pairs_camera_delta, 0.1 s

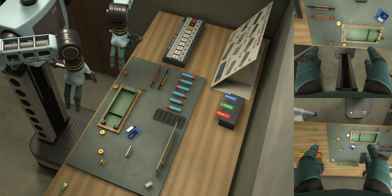R -221 -20 1072, 0 60 80, 34 -76 56, 112, tips 19 -66 131, 19 66 131, -19 66 131, -19 -66 131. L -103 -180 1329, 0 60 80, -33 76 -56, 112, tips 19 66 131, 19 -66 131, -19 -66 131, -19 66 131. Base. Camera 1199, 0 -60 -80

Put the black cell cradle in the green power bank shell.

R: position x=-2 y=-1 z=+0 rotation rx=-0.1 ry=+0.0 rz=-0.1 | L: position x=-2 y=-1 z=-1 rotation rx=+0.0 ry=+0.0 rz=+0.0 | base forward=+23 left=-47 turn_left=-4.5
